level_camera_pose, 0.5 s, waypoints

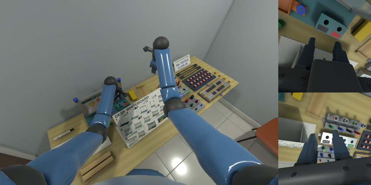R 106 523 612, 0 96 29, 48 -26 84, 33. L -160 755 525, 6 99 10, 59 -12 80, 40. Base. Head 0 52. Camera 918, 0 78 62, 100 0 0
R527631403500596529548474584033 L460689381506599510559488580040 B500500500 E500500

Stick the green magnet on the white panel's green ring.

L442703361532595503514492599040
